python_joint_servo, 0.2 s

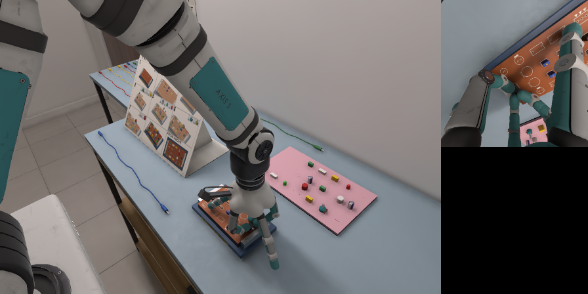R joints 2 25 124 0 30 -2, 484 -15 839, 0 0 -100, 100 0 0, 10, tips 0 -13 132, 107 -35 135, 7 11 133, -8 11 132, -107 -34 134. Torso joints 653. Base. Camera 195 -317 1403, 47 64 -61, 77 -63 -7
arm.servo_j([0.037, 0.444, 2.173, 0.002, 0.524, -0.035])
arm.gripper.move(0.010)
arm.move_thumb(0.000, -0.013, 0.132)
arm.move_index(0.107, -0.035, 0.135)
arm.move_middle(0.007, 0.011, 0.133)
arm.move_ring(-0.008, 0.011, 0.132)
arm.move_little(-0.107, -0.034, 0.134)
torso.move(0.653)
base.move(0.000, 0.000, 0.000)

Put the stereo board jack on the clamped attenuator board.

arm.gripper.move(0.012)
arm.move_index(0.108, -0.035, 0.135)
arm.move_middle(0.008, 0.012, 0.133)
arm.move_ring(-0.008, 0.012, 0.132)
